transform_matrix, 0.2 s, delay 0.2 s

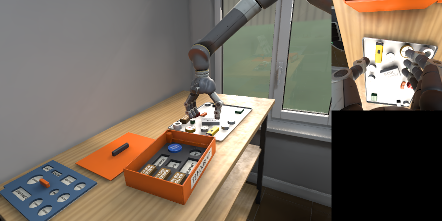R 678 -13 104, -4 0 -100, 100 2 -4, 95, tips 0 -60 176, 30 58 178, 0 58 179, -30 58 178. Base. Camera 260 825 484, 57 -74 -35, -81 -58 -9
matrix: -0.025 0.999 -0.041 0.678 1.000 0.025 0.001 -0.013 0.002 -0.041 -0.999 0.104; gripper: 0.095; thumb: 0.000 -0.060 0.176; index: 0.030 0.058 0.178; middle: 0.000 0.058 0.179; ring: -0.030 0.058 0.178
base: 0.000 0.000 0.000

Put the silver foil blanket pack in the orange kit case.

matrix: -0.309 0.951 -0.014 0.693 0.951 0.309 -0.002 -0.085 0.003 -0.014 -1.000 0.091; thumb: 0.000 -0.061 0.176; middle: 0.000 0.059 0.178
